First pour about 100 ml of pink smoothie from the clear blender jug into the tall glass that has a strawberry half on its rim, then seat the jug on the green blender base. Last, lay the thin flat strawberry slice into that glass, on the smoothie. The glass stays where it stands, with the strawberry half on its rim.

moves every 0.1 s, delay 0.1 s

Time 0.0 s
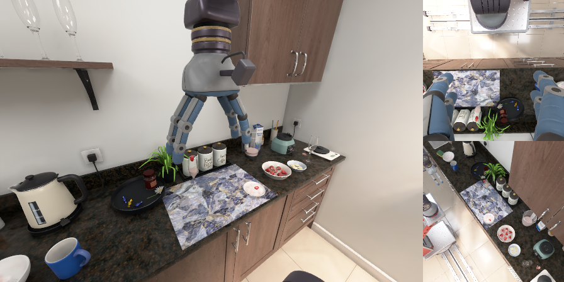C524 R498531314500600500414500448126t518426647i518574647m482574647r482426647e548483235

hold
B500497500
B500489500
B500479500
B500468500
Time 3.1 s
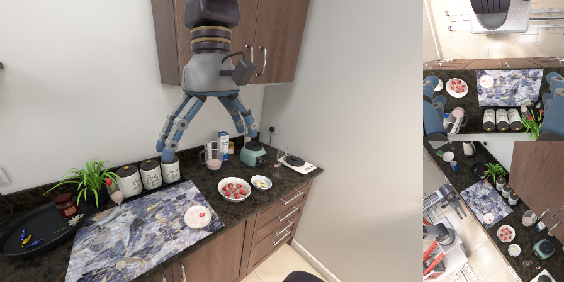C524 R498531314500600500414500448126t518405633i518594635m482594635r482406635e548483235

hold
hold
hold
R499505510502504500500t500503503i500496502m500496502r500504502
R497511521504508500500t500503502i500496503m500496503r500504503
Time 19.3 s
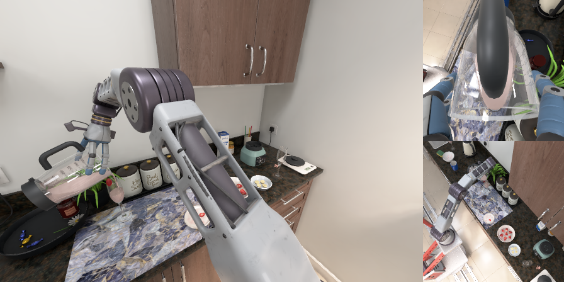C524 R388574362472589464422500562114t518437649i518567648m482572644r482432646e473512319

hold
Ri500428491m500460505
hold
hold
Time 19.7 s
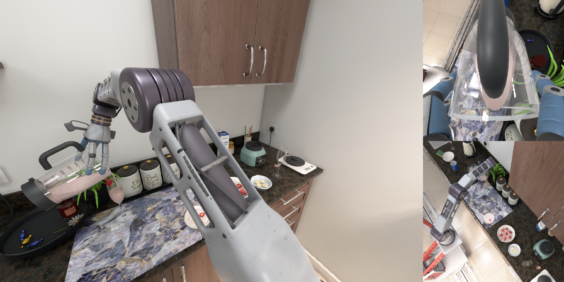C524 R388574362472589464422500562114t518437649i518567648m482572644r482432646e473512319

hold
R501497501498500502500
hold
hold
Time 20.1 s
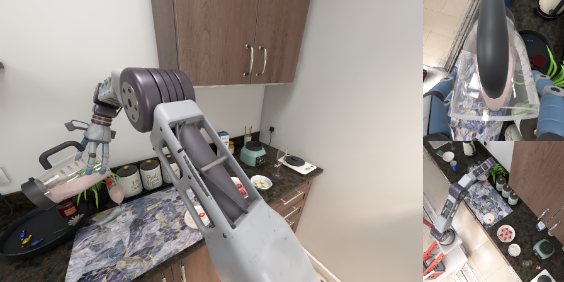C524 R388574363471589464422500562114t518437649i518567648m482572644r482432646e473512319

hold
hold
hold
hold
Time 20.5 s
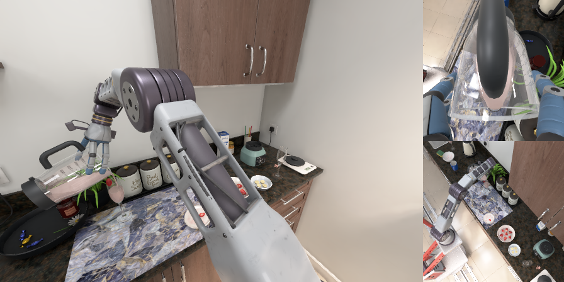C524 R388574363471589464422500562114t518437649i518567648m482572644r482432646e473512319

hold
Rt501544498i499427491m499461505r499548502
hold
hold
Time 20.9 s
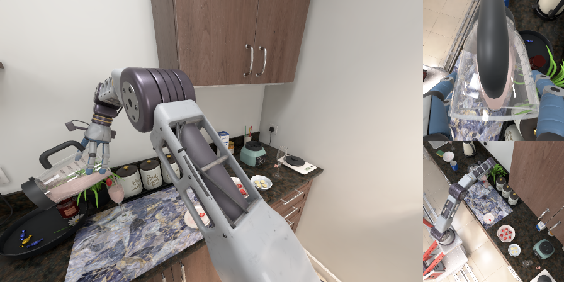C524 R388574363471589464422500562114t518437649i518567648m482572644r482432646e473512319

hold
hold
hold
hold
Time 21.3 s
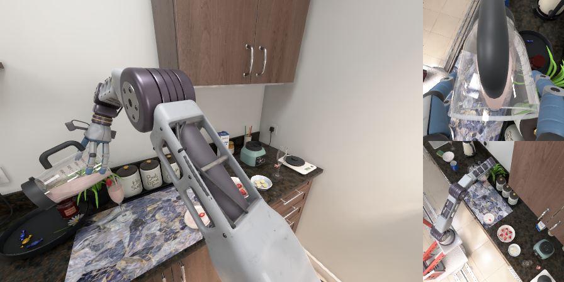C524 R388574363471589464422500562114t518437649i518567648m482572644r482432646e473512319

R500498500498500501500
R501498500497500502500
R501498501
hold
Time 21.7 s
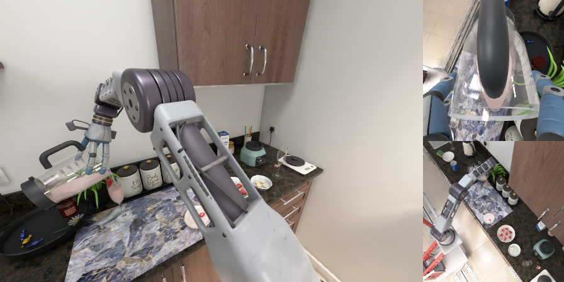C524 R388574363471588462422501562114t518437649i518567648m482572644r482432646e473512319

hold
Ri499426491m499462506r499547503
hold
hold
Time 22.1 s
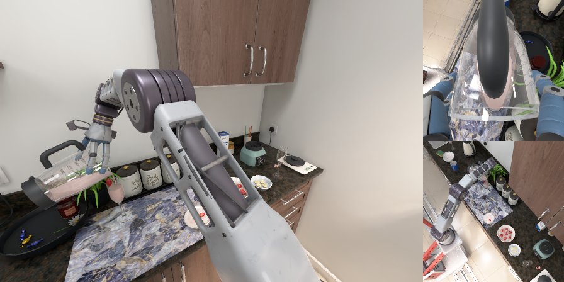C524 R388574363471588462422500562114t518437649i518567648m482572644r482432646e474512320

hold
R500498500499500501500
R499499498501500499500
R498500497504500497500
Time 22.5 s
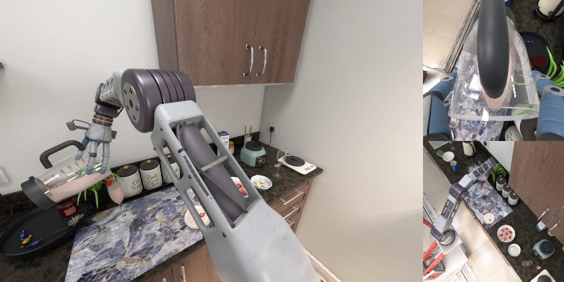C524 R388574363471588463422500562114t518437649i518567648m482572644r482432646e473512320

R496501495506500496500
R496503494508500494500i499425490m499461505r499547502
R495503493509500493500
R494501492510500492500
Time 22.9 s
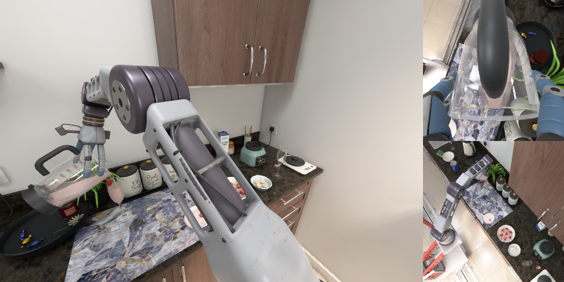C524 R386576361479594474422500562114t518437649i518567648m482572644r482432646e471511316

R494499492511500492500
R494499493510499493500i499425490m499462505r499547503
R496498495507500494500
R497498496505500496500
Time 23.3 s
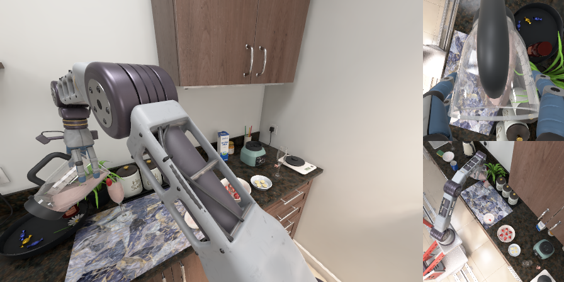C524 R384577358492599489422500562114t518437649i518567648m482572644r482432646e467511310

hold
R500498499500500500500
hold
hold
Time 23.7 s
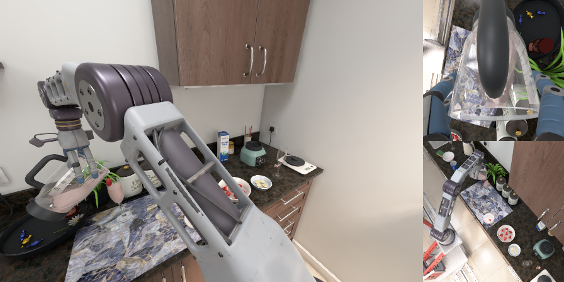C524 R384577357495600494422500562114t518437649i518567648m482572644r482432646e465511308

R500498500
hold
hold
hold
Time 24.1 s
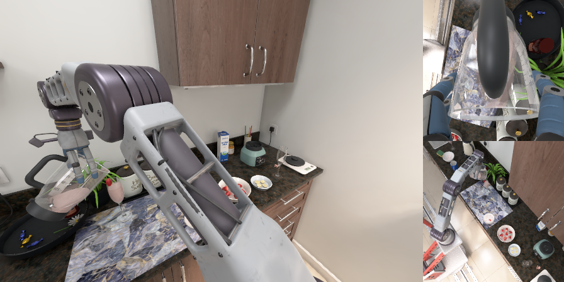C524 R384577357495600494422500562114t518437649i518567648m482572644r482432646e465511308

Ri499425490m499462505r499546503
hold
hold
hold
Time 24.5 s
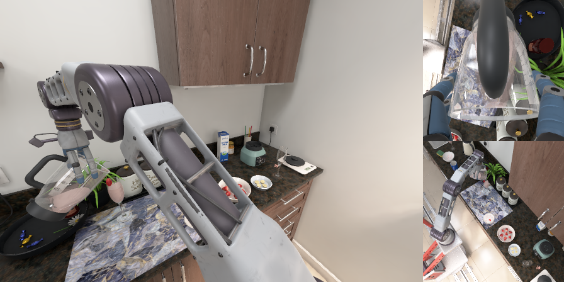C524 R384577357495600494422500562114t518437649i518567648m482572644r482432646e465511308

hold
hold
hold
hold
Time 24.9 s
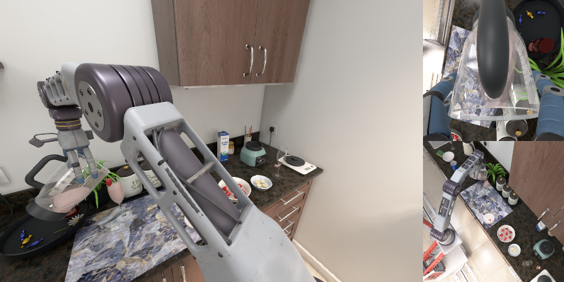C524 R384577357495600494422500562114t518437649i518567648m482572644r482432646e465511308

hold
hold
hold
hold
